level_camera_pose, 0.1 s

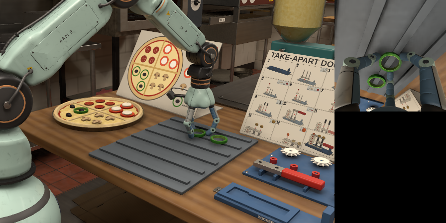R 112 472 1179, 0 100 1, 61 -1 79, 50, tips 0 -33 146, 28 16 146, -29 16 146. Base. Camera 500, 1 33 94, 100 -3 0
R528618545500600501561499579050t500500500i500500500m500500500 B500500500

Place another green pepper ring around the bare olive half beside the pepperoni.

R528618545500600501561499579034t500508497i489493496m511494496
